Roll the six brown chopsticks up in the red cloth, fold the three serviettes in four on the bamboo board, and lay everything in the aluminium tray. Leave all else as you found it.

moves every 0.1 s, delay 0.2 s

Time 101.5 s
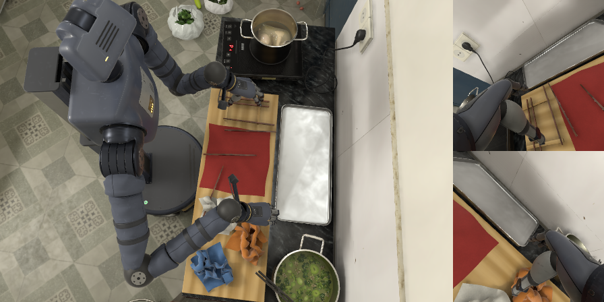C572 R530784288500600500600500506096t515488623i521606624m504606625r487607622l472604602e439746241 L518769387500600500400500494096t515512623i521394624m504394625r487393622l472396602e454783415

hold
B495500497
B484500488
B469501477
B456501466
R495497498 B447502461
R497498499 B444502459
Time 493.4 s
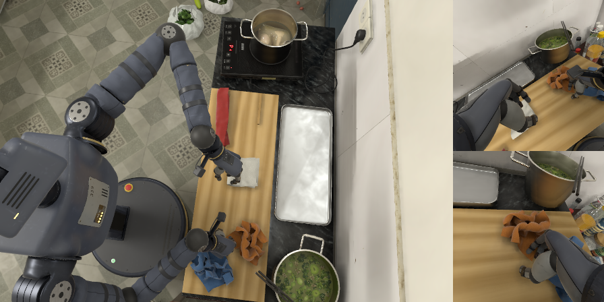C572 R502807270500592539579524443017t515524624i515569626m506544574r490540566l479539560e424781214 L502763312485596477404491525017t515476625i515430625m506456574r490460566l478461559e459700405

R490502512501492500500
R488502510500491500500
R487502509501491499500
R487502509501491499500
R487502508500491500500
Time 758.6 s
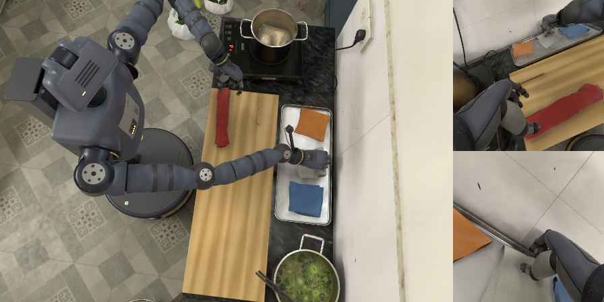C572 R599806342547588502588454492007t515531624i515563625m506544572r490540566l479539559e482756313 L505790411484593468401486510039t515490624i515416625m506456574r490460566l479461560e442739496

R504499500501497494500
R503500499501498495500
R502500500501499496500
hold
hold
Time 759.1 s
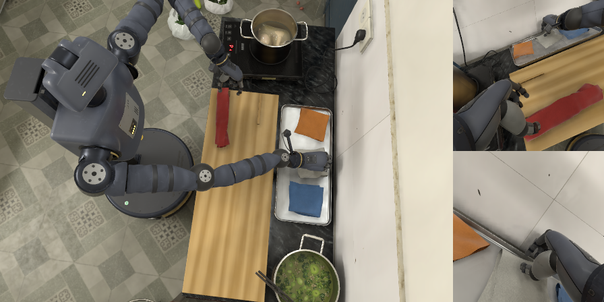C572 R601805342556582506583444495007t515531624i516562625m506544574r490540566l479539560e481758313 L505790411484593468401486510039t515490624i515416625m506456574r490460566l479461560e442739496

hold
hold
hold
R500500498
hold
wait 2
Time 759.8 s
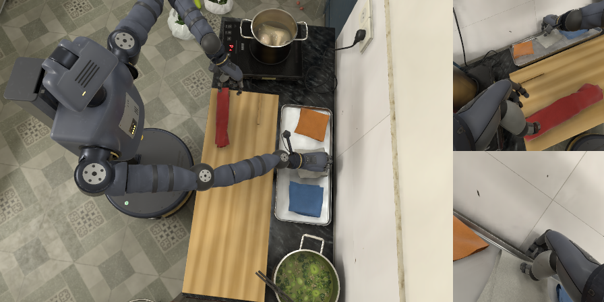C572 R601805341558581507582443495007t515531624i516562625m506544574r490540566l479539560e481759313 L505790411484593468401486510039t515490624i515416625m506456574r490460566l479461560e442739496

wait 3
R500500500
hold
R499497500500499500500
R498491500
R496485499501498500500
R492479500502497502500e503489465
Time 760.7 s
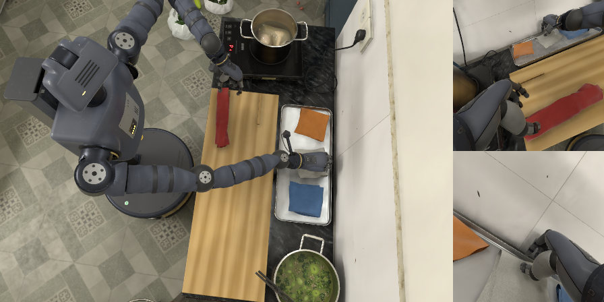C572 R601805341558581507582443496007t515531624i516562625m506544574r490540566l479539560e481759312 L505790411484593468401486510039t515490624i515416625m506456574r490460566l479461560e442739496

R487476501503497504500e504484463
R483477502503498506500
R480480501503498507500
R478482501503498508500
R477484502504498508500
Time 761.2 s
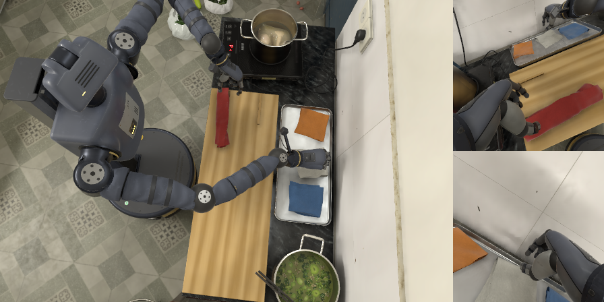C572 R595794342552584513585448496007t515531624i516562625m506544574r490540566l479539560e482753295 L505790411484593468401486510039t515490624i515416625m506456574r490460566l479461560e442739496

R476487503504498507500
R474491502503499507500e495490478
R472493502502499507500e495491480
R475495502502499506500e495493483
R480497502502500504500e496494487
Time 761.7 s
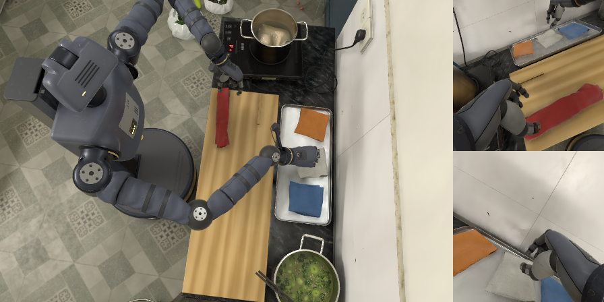C572 R581787343540589519591460496007t515531624i516562625m506544574r490540566l479539560e480747281 L505790411484593468401486510039t515490624i515416625m506456574r490460566l479461560e442739496

R487498501501500503500e498497493
hold
hold
hold
hold
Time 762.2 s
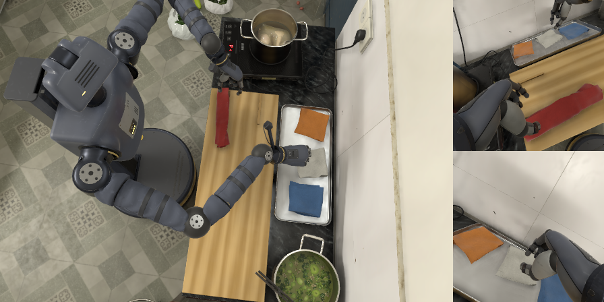C572 R573786344535591521594465496007t515531624i516562625m506544574r490540566l479539560e478745275 L505790411484593468401486510039t515490624i515416625m506456574r490460566l479461560e442739496

hold
hold
R500500501
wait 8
R492499502501500501500t500494500i500507500
R484499505501500502500t500485500i500515500
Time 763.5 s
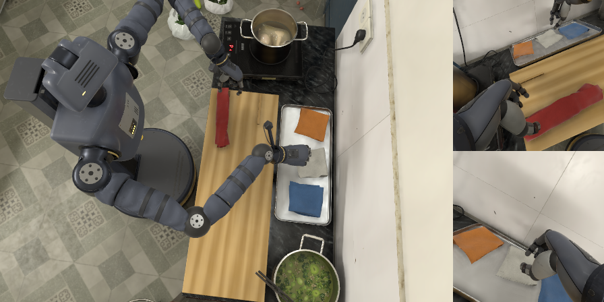C572 R573786344535591521594465496007t515531624i516562625m506544574r490540566l479539560e479745275 L505790411484593468401486510039t515490624i515416625m506456574r490460566l479461560e442739496

R475499508500500504500t500478500i500522500
R469500511500500505500t500483500e497496492
R466500512500499505500
R465500512500499505500
R465499511501499505500i499500500
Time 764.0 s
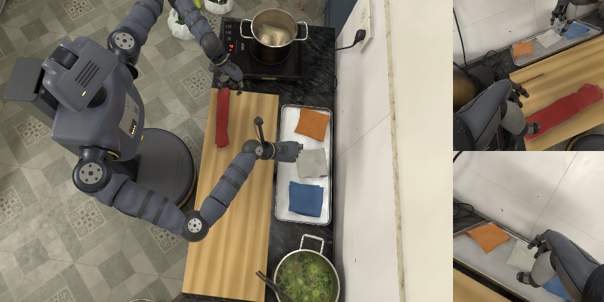C572 R561786348530593522595470495039t515510625i516584626m506544574r490540566l479539560e477745272 L505790411484593468401486510039t515490624i515416625m506456574r490460566l479461560e442739496

R465499511501500505500
R465500512500500506500e499497497
R466500512500499506500e500494498
R466500512500499505500
R466501512500499505500
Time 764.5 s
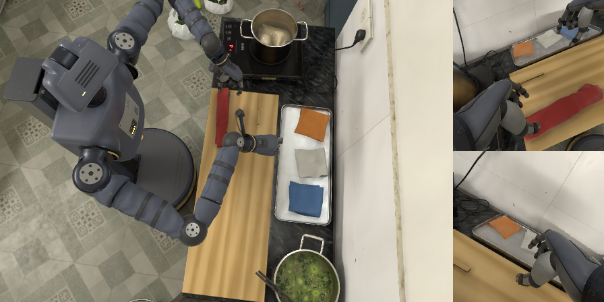C572 R542786355521595523598479496041t515508625i515585626m506544574r490540566l479539560e476745269 L505790411484593468401486510039t515490624i515416625m506456574r490460566l479461560e442739496

R466503513501499506500
R467505513502500505500
R467507514502500505500e502505506
R468509515502500505500e503505508
R468509515502500504500e503506510
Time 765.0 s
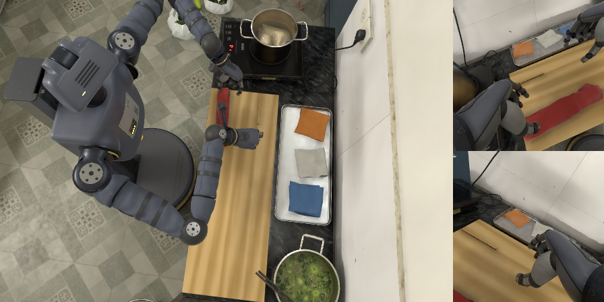C572 R523787361512596526599488496041t515508625i515585626m506544574r490540566l479539560e476746270 L505790411484593468401486510039t515490624i515416625m506456574r490460566l479461560e442739496

R468510515502499504500
R468509515502499505500
R469511514502500505500
R473514513502500504500
R478518510
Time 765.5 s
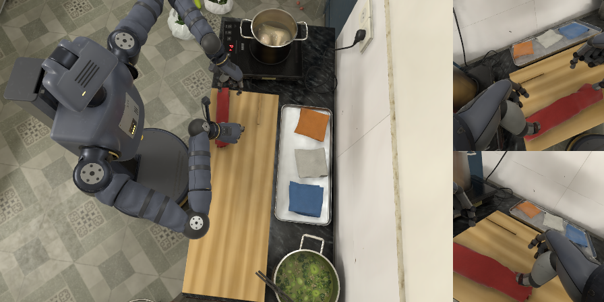C572 R505792370504596529600497497041t515508625i515585626m506544574r490540566l479539560e477750274 L505790411484593468401486510039t515490624i515416625m506456574r490460566l479461560e442739496

R487519506501500501500e499511505
R494518502
R498510500
hold
R500500500
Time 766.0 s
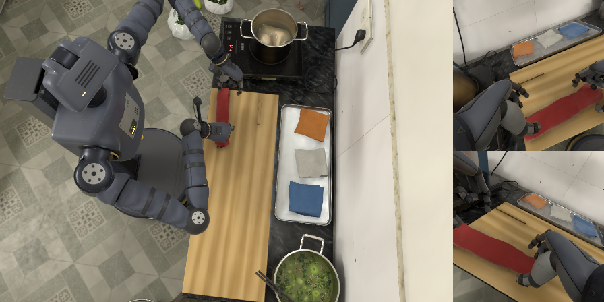C572 R497801373501595531600500497041t515508625i515585626m506544574r490540566l479539560e477757278 L505790411484593468401486510039t515490624i515416625m506456574r490460566l479461560e442739496

hold
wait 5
R500506500
R500511500
R500514500
R499513499
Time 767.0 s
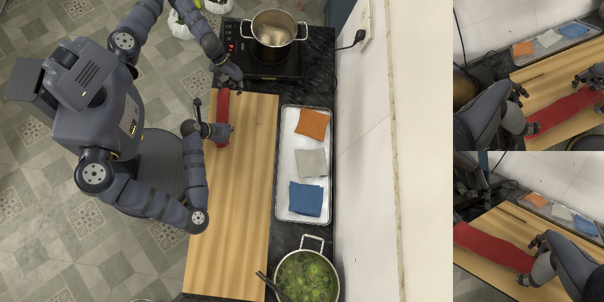C572 R497803373501595531600500497041t515508625i515585626m506544574r490540566l479539560e476758278 L505790411484593468401486510039t515490624i515416625m506456574r490460566l479461560e442739496

R499510499
R500505500
R500503500
R500502500
R500502500
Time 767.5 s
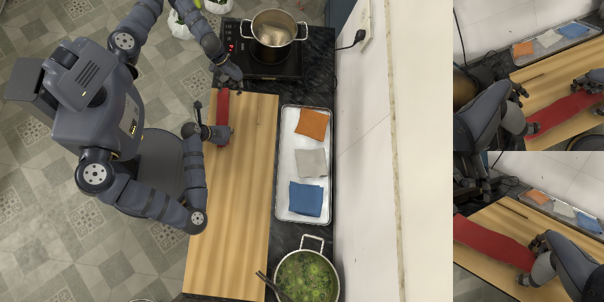C572 R497808373501595531600500497041t515508625i515585626m506544574r490540566l479539560e475761278 L505790411484593468401486510039t515490624i515416625m506456574r490460566l479461560e442739496

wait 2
Rt500508500i501492500
Rt500511500i501489500
Ri500488500
Rt499510500i499489500
Rt499510500i500495500
Rt499510500i500495500
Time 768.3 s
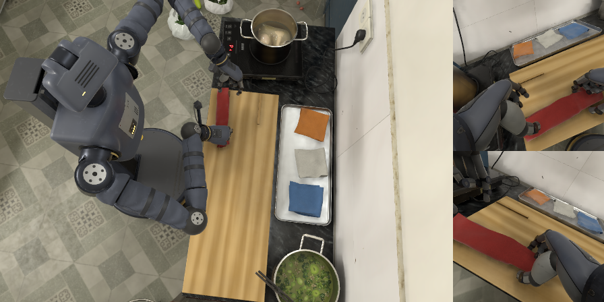C572 R497808373501595531600500497031t516514625i515575626m506544574r490540566l479539560e475761278 L505790411484593468401486510039t515490624i515416625m506456574r490460566l479461560e442739496

Rt499502499i500495499
Rt500507498i501489498m500500498r500500498l500501498
Rt499508498i501488498m500500497r500500497l501500497
Rm500500497l501501497
Rt499506499m500500497r500500497l501501497
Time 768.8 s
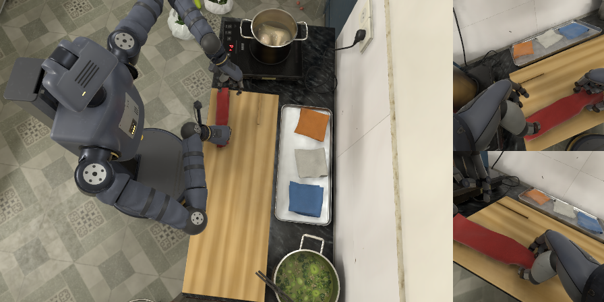C572 R497808373501595531600500497019t516520624i515566625m507544574r490540566l479539559e475761278 L505790411484593468401486510039t515490624i515416625m506456574r490460566l479461560e442739496

Rt500505499i501496499m500500497r500500497
Rt499503500i500498500m500500497r500500497l500500498
Rt499501500i500500501m500500497r500500497l500500498
Rt499500501r500501499
Rm499500500l500500501
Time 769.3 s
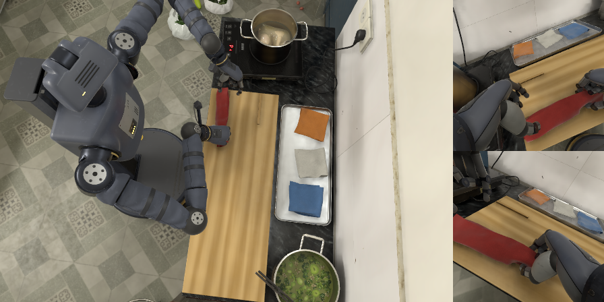C572 R497809373501595531600500497008t516527623i516557624m507544569r490540561l479540555e475761278 L505790411484593468401486510039t515490624i515416625m506456574r490460566l479461560e442739496

R499501500m500500502r500501502
Rm500500503l500500502
Rt499500500m500500503r500500503l500500502
Rm500500503l500499502
hold
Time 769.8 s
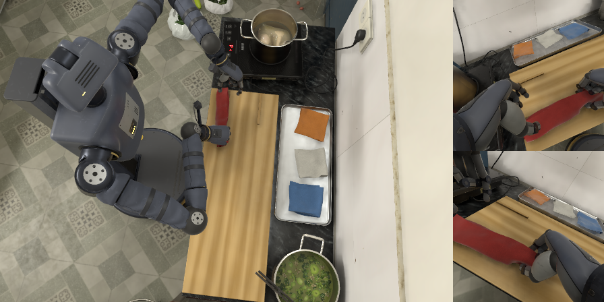C572 R497808373501595531600500497008t516528624i516558625m507544569r491541561l479540555e475761278 L505790411484593468401486510039t515490624i515416625m506456574r490460566l479461560e442739496

Rm500500502r500500501l500500501
hold
Rr500500501l501500501
Rt499499500
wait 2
Rm500500501
hold
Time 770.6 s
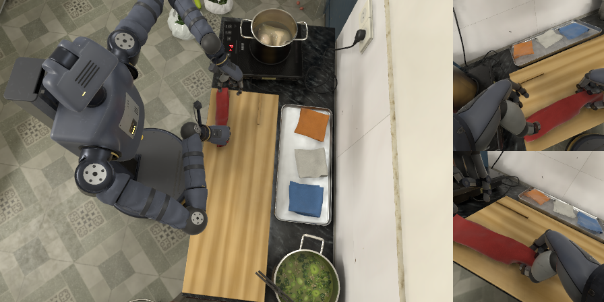C572 R497808373501595531600500497008t516528624i516558625m506544572r491541564l479539558e475762278 L505790411484593468401486510039t515490624i515416625m506456574r490460566l479461560e442739496

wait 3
Rt499501500i500498500
R499501500500500498500t500505499i501494498m500500498r499500499l500500499
Rt500507499i501492498m500500497r499500497l500500497
R499501500500500498500m500500497
Rm500500497r500500497
Rt500508498i501494498m500500497r500500497l501501498
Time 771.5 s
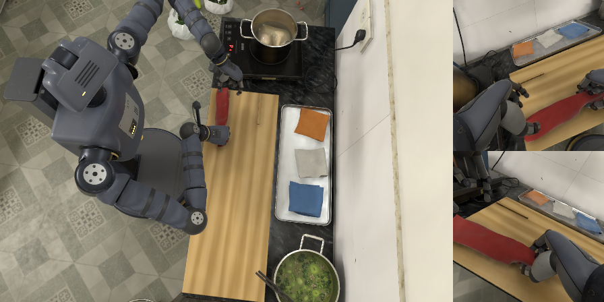C572 R497808373503595531600498497005t516529624i516555624m507544571r490541562l479539556e475762278 L505790411484593468401486510039t515490624i515416625m506456574r490460566l479461560e442739496

Rm500500497l501501498
Ri501494498m500500497r500501497l500501498
Rm500500497r500501497l500500498
Rm500500497l500501498
Rm500500497r500501498
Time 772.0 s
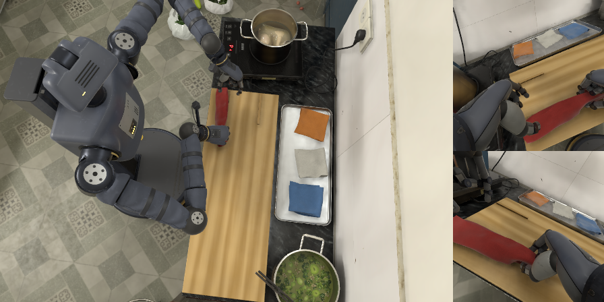C572 R497808373504595531600497497003t516531623i517554624m507544566r490541559l479540553e475762278 L505790411484593468401486510039t515490624i515416625m506456574r490460566l479461560e442739496

Rm500501498l500501499
Rr500501499
Rm500501499r500501499
hold
hold
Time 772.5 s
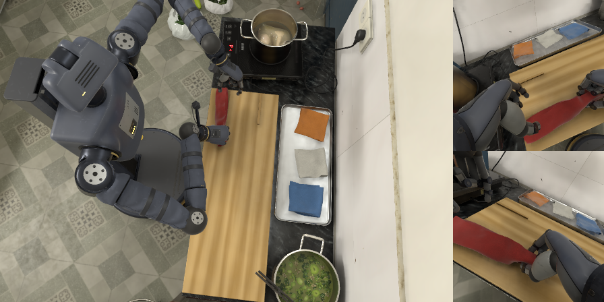C572 R497808374504595531600497497003t516531623i517553624m507545563r490542556l478542551e475762278 L505790411484593468401486510039t515490624i515416625m506456574r490460566l479461560e442739496

hold
hold
hold
hold
hold
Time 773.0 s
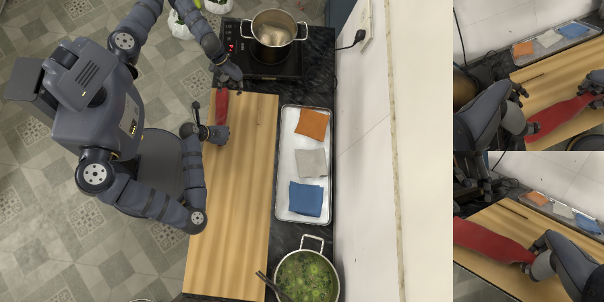C572 R497808373504595531600497497003t516532623i517553624m507545563r490543556l478542551e475762278 L505790411484593468401486510039t515490624i515416625m506456574r490460566l479461560e442739496

hold
hold
hold
hold
hold
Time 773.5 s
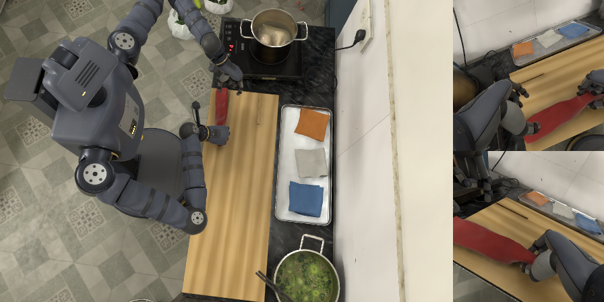C572 R497808373504595531600497497003t516532623i517553624m507545563r490543556l478542551e475762278 L505790411484593468401486510039t515490624i515416625m506456574r490460566l479461560e442739496

hold
hold
hold
hold
hold
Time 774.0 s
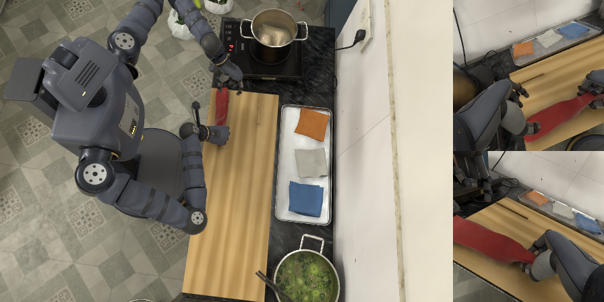C572 R497808373504595531600497497001t516533623i517551624m507545563r490543556l478542551e475762278 L505790411484593468401486510039t515490624i515416625m506456574r490460566l479461560e442739496

hold
hold
hold
hold
hold
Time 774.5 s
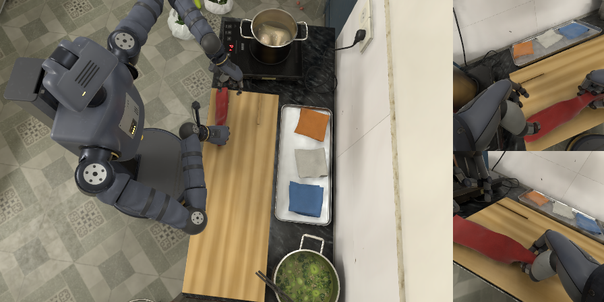C572 R497808373504595531600497497001t516533623i517551624m507545563r490543556l478542551e475762278 L505790411484593468401486510039t515490624i515416625m506456574r490460566l479461560e442739496

hold
hold
hold
hold
hold
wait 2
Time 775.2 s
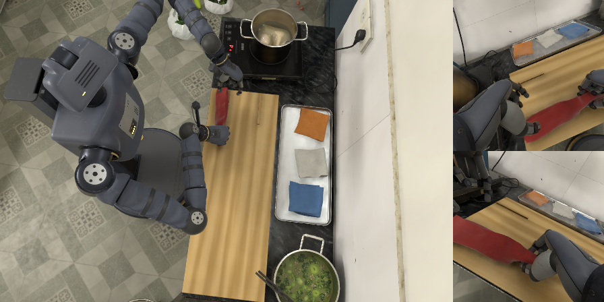C572 R497808373504595531600497497001t516533623i517551624m507545563r490543556l478542551e475762278 L505790411484593468401486510039t515490624i515416625m506456574r490460566l479461560e442739496

hold
hold
hold
hold
hold
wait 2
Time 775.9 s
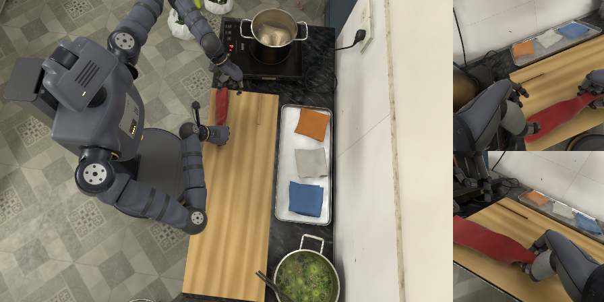C572 R497808373504595531600497497001t516533623i517551624m507545563r490543556l478542551e475762278 L505790411484593468401486510039t515490624i515416625m506456574r490460566l479461560e442739496

hold
hold
hold
hold
hold
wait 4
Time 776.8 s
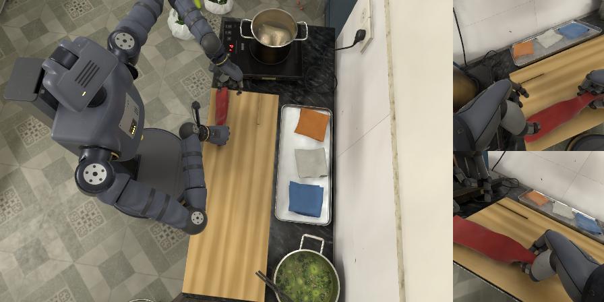C572 R497808373504595531600497497001t516533623i517551624m507545563r490543556l478542551e475762278 L505790411484593468401486510039t515490624i515416625m506456574r490460566l479461560e442739496

hold
hold
hold
R500500497 L498500497t501503500i500497500
R500499495 L496500494500499499500t501504500i500496500
R499498492e499494492 L494501490500499498500t500504500
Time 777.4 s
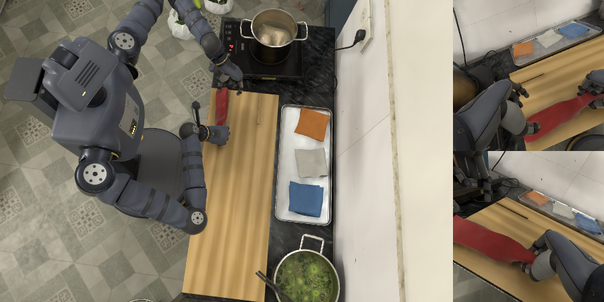C572 R497808373504595531600497497001t516533623i517551624m507545563r490543556l478542551e475762278 L505790411484593468401486510039t515490624i515416625m506456574r490460566l479461560e442739496

R498497490t499504500i500498500 L492501488499499497500
R498498488t499501500i500500501m500499502r500500501l500500501 L493502486499499497500
R498498487m500499503r500499503l501499502 L494502486500499498500
R499499486t500502500i501498500m500499504 L495503486
R499500485i500497499r500499503l501499502 L495503486500499499500
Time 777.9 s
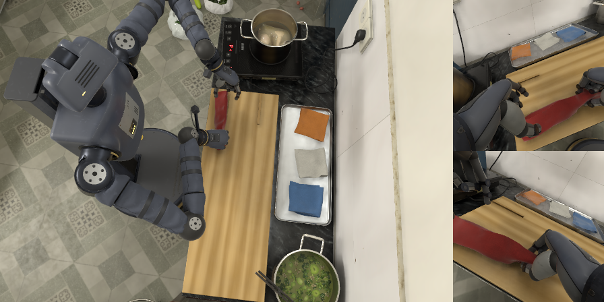C572 R496808369504595531600497497001t516533623i517552625m507545563r490543556l478542551e474760274 L502791406488593467401490508045t515495624i515412625m506456574r490460566l479461560e444740495

R498500484m500500502 L496503485500499498500
R498499485t500504499i500496499m500500502l500500501 L496503485
R498499486l500500501 L495503485500500499500
R498500485e493494486 L495504486500499499500
R498500485 L496504486500499498500
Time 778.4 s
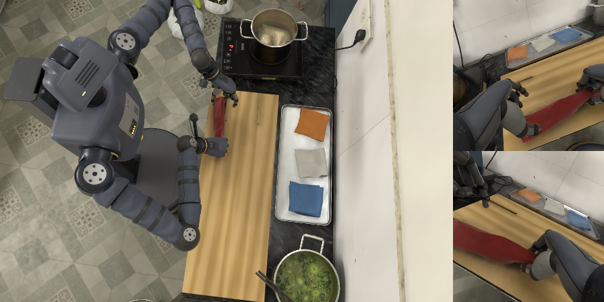C572 R495807360504595531600497497001t515532624i516553625m507544567r490541560l479540554e470759265 L500793397491594467401493507045t515495624i515412625m506456574r490460566l479461560e450744492

R498500485 L496503486
R498500485 L495503485501500499500
R498500485 L495503485501499499500
R499500485 L496503486500499499500
R498500485 L496503486500499499500
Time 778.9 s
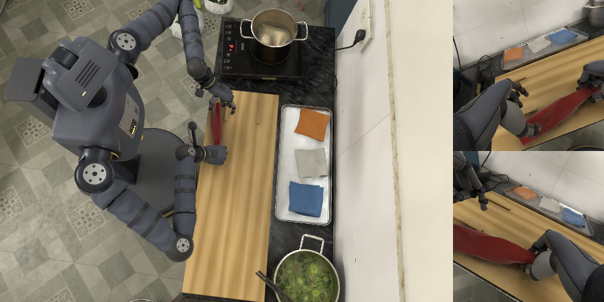C572 R494807352504595531600497497001t515532624i516552625m507544567r490541560l479540555e465757258 L497795389493594467400495506045t515495624i515412625m506456574r490460566l479461560e457749487

R498500485 L495504486500499498500
R498500485e490492487 L495503485
R498500485 L496503485500500499500
R498499486 L496503486500500499500
R498500485 L495504486500499498500
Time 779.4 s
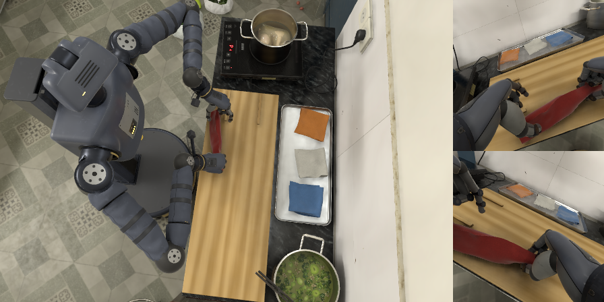C572 R493808344504595531600497497001t515532624i517552625m507544567r490541560l479540555e459755250 L495796382496594467400498504045t515495624i515412625m506456574r490460566l479461560e463754480

R499500485 L495503486e512507485
R499500488 L497502489
R499499492 L498501492501500499500
hold
R500500499
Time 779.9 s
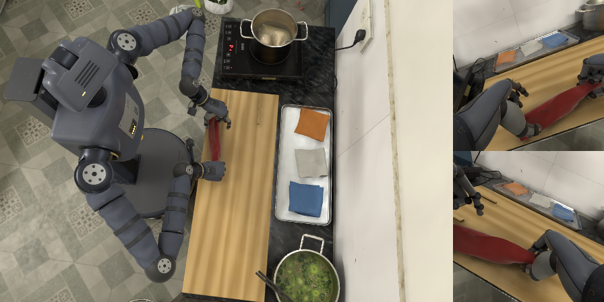C572 R493808337504595531600497497001t515532624i517552625m507544567r490541560l479540555e452752243 L493798375499595467400500503045t515495624i515412625m506456574r490460566l479461560e469759473

L500500500
hold
hold
hold
hold
hold
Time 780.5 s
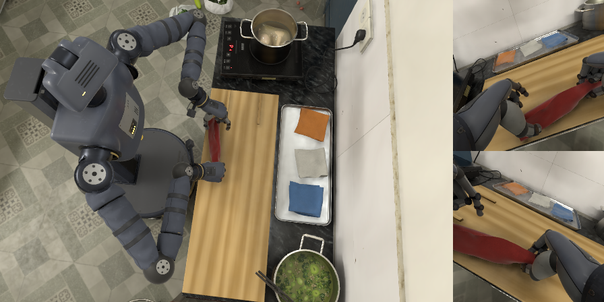C572 R492808336504595531600497497001t515532624i517552625m507544567r490541560l479540555e451752242 L493798374499595468400500503045t515495624i515412625m506456574r490460566l479461560e470760472

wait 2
L497500500500499500500t500504500i500496500
L493500500500498500500t500506500i500494500
L489500499501497500500
L488500498501496500500i500497500
L491500498
hold
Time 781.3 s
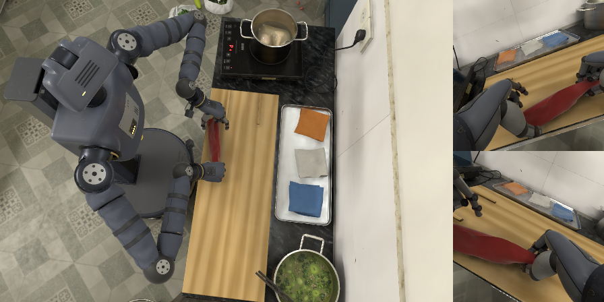C572 R492808336504595531600497497001t515532624i517552625m507544567r490541560l479540555e451752243 L490798374500595468400500500053t515500624i515407625m506456574r490460566l479461560e471761470

hold
hold
hold
L500500500
hold
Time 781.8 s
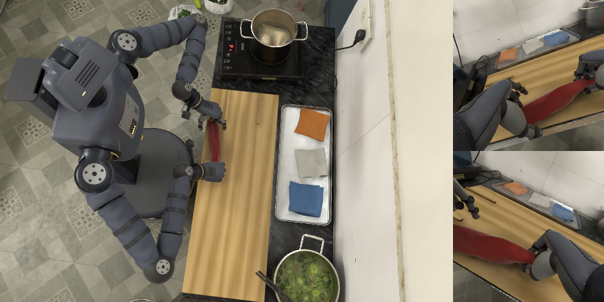C572 R492808336504595531600497497001t515532624i517552625m507544567r490541560l479540555e451752242 L488798374501595469400500498054t515500624i515406625m506456574r490460566l479461560e472762469

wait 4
L500503500
L499506500
L498508500501500500500
L499510500
L499511500501500500500
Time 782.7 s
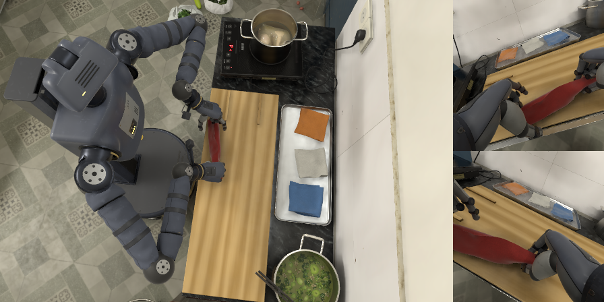C572 R492808336504595531600497497001t515532624i517552625m507544567r490541560l479540555e451752243 L488800374501595469400500498054t515500624i515406625m506456574r490460566l479461560e471763469

L498512500
L498512500501501500500
L498511500
L499509500e499501500
L499507500
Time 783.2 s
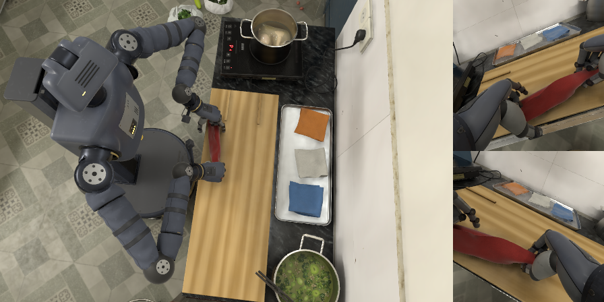C572 R492808336504595531600497497001t515532624i517552625m507544567r490541560l479540555e451752243 L487806374500596471400500499054t515500624i515406625m506456574r490460566l479461560e470766468

hold
hold
hold
hold
hold
